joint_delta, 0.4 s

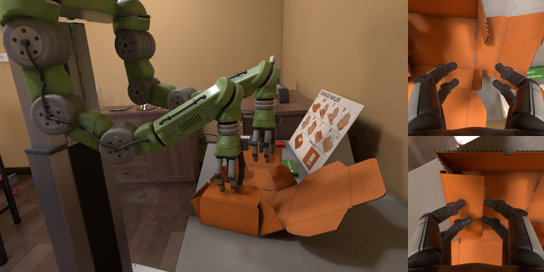R joints -23 4 40 73 109 157 48, 495 -32 902, 3 -3 -100, 7 100 -3, 33, tips 19 -27 145, 18 22 145, -18 17 144, -18 -14 143. L joints -5 6 58 47 61 -146 -28, 561 147 931, -1 -5 -100, 4 100 -5, 69, tips 18 43 147, 18 -43 146, -18 -43 147, -18 43 147. Torso joints 725. Base. Camera 685 -691 1255, -36 89 -29, 93 35 -7

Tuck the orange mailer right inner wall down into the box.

R502493510500496506495476t500509499i500489497m500494499r500503501 L500501500500500500500501t500499500i500500500m500499500r500500500 B500500500
